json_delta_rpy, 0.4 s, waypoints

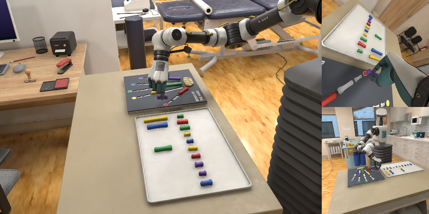R 465 -443 862, 7 -5 -100, 59 81 0, 1, tips 15 34 124, 16 56 126, 7 45 63, -10 43 56, -22 42 51. Base. Camera 957 502 1458, -39 -76 -52, -87 48 -6

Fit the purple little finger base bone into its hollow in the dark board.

{"arm": {"position": {"x": -66.2, "y": -136.5, "z": -0.1}, "rotation": {"roll": 0.1, "pitch": 0.1, "yaw": -5.0}, "grip": 0.00, "thumb": {"thumb_x": 0.9, "thumb_y": 11.1, "thumb_z": -3.3}, "index": {"index_x": 1.7, "index_y": -11.8, "index_z": -4.2}, "middle": {"middle_x": -0.1, "middle_y": -0.6, "middle_z": 0.2}, "ring": {"ring_x": 0.2, "ring_y": -0.5, "ring_z": 0.1}, "little": {"little_x": 0.6, "little_y": -0.7, "little_z": 0.1}}, "base": {"forward": 0.0, "left": 0.1, "turn_left": 0.0}}
